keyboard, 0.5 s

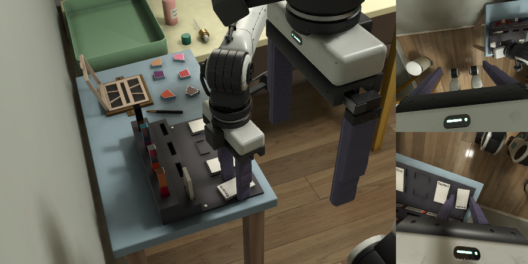R 11 672 579, 0 100 0, 47 0 -88, 46. L 91 380 371, 0 100 0, -34 0 94, 128. Base. Camera 691, -6 68 73, 100 9 0

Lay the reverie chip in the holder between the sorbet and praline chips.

R> f1 x15
